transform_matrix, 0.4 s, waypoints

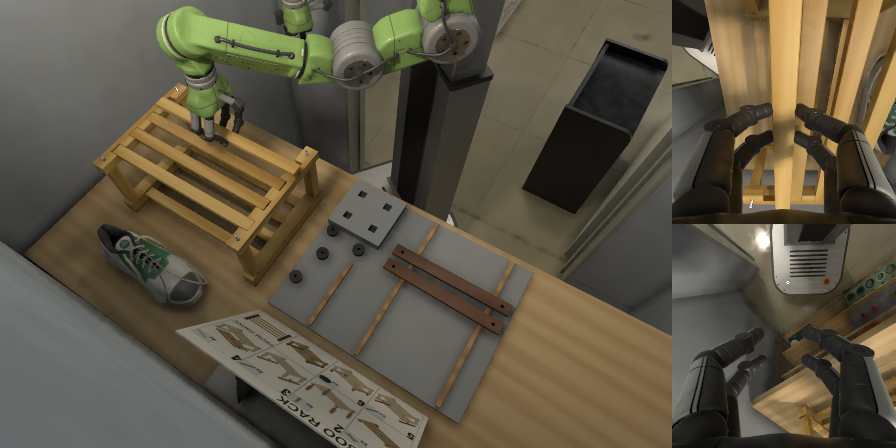R 222 -156 145, 0 0 -100, 0 100 0, 42, tips 18 -29 147, 18 29 147, -18 29 147, -18 -28 147. L 474 109 224, 0 2 -100, 79 61 1, 20, tips 18 18 146, 18 -19 146, -18 -18 146, -18 18 146. Base. Camera 436 849 1024, -13 -48 -87, -94 33 -4
right matrix: -1.000 0.000 0.002 0.222 0.000 1.000 0.000 -0.156 -0.002 0.000 -1.000 0.145; gripper: 0.042; thumb: 0.018 -0.029 0.147; index: 0.018 0.029 0.147; middle: -0.018 0.029 0.147; ring: -0.018 -0.028 0.147
left matrix: -0.612 0.791 -0.004 0.474 0.791 0.612 0.019 0.109 0.017 0.009 -1.000 0.224; gripper: 0.020; thumb: 0.018 0.018 0.146; index: 0.018 -0.019 0.146; middle: -0.018 -0.018 0.146; ring: -0.018 0.018 0.146
base: 0.000 0.000 0.000

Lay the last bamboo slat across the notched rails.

right matrix: -1.000 0.000 -0.002 0.222 0.000 1.000 -0.001 -0.156 0.002 -0.001 -1.000 0.145; index: 0.018 0.030 0.147
left matrix: -0.611 0.792 -0.002 0.467 0.792 0.611 0.010 0.076 0.009 0.005 -1.000 0.223; gripper: 0.005; thumb: 0.018 0.001 0.139; index: 0.018 0.005 0.135; middle: -0.018 0.006 0.135; ring: -0.018 -0.007 0.135
base: 0.000 0.000 -0.001
